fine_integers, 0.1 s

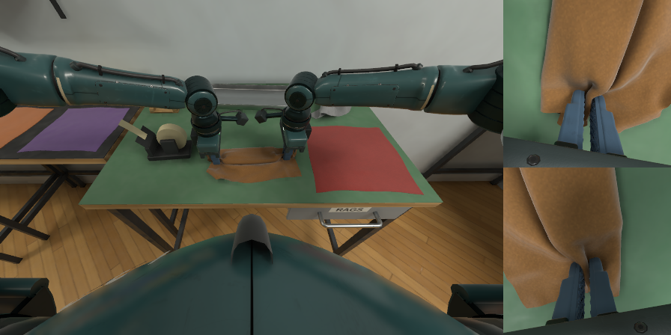R 490 -106 834, 8 0 -100, 100 5 8, 8. L 472 105 835, 10 0 -100, -99 -5 -10, 8. Base. Head 0 50. Camera 106 0 1229, 64 0 -77, 0 -100 0
49040,-10603,83429,21195,22340,888,752,47224,10524,83464,-22239,21204,-1090,827,0,0,0,9,8719

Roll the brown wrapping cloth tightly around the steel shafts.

49240,-10600,83230,21209,22306,863,420,47521,10624,83264,-22225,21195,-1103,365,-4,0,0,29,8717
